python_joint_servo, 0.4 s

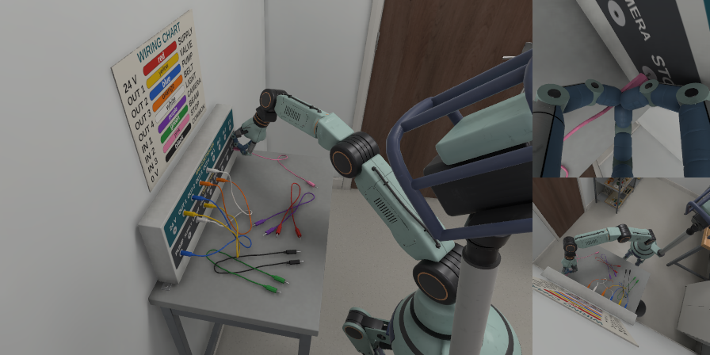R joints 27 42 39 27 65 15, 705 -243 72, 49 12 -86, 62 -74 25, 2, tips 0 -8 134, 7 4 129, -8 7 134. Torso joints 89. Base. Camera 131 664 829, 35 -68 -64, -89 -45 -2
arm.servo_j([0.463, 0.728, 0.679, 0.465, 1.140, 0.270])
arm.gripper.move(0.002)
arm.move_thumb(0.000, -0.008, 0.134)
arm.move_index(0.007, 0.004, 0.129)
arm.move_middle(-0.008, 0.007, 0.134)
torso.move(0.089)
base.move(0.000, 0.000, 0.000)

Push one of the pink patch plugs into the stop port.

arm.servo_j([0.487, 0.632, 0.968, 0.783, 0.850, -0.016])
arm.gripper.move(0.000)
arm.move_thumb(0.000, 0.000, 0.128)
arm.move_index(0.004, 0.002, 0.127)
arm.move_middle(0.003, -0.002, 0.126)
